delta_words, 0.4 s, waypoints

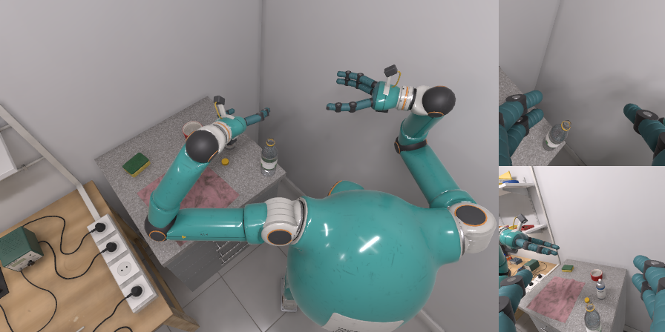R 233 562 588, -92 18 34, 37 10 92, 117, tips 0 -67 147, 12 67 148, -12 67 148. L -11 624 568, 42 43 80, 88 -41 -24, 93, tips 0 57 146, 12 -52 147, -12 -52 147. Camera 1925, -1 85 53, 100 1 0

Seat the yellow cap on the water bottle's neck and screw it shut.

R left 50 down 50 near 10 tipnear 4 ccw 6 tipleft 9 open 7t500496498i500503499m500503499 L left 60 down 80 away 20 tipnear 6 ccw 18 tipright 9 close 26t500489500i500516500m500516500
